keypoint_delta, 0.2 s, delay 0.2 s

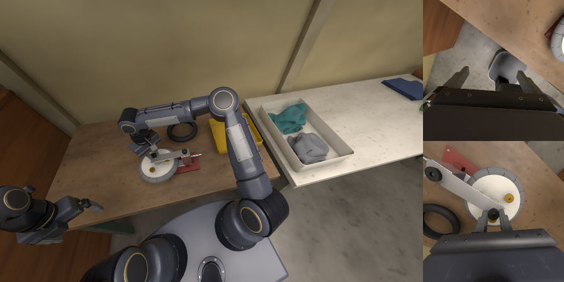R -269 566 337, 0 100 0, -60 0 -80, 25. L -418 517 57, 0 100 0, 73 0 68, 110. Base. Camera 1508, 0 80 59, 100 0 0

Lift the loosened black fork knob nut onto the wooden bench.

R541472527492500472509500527 L500500500 B500500500
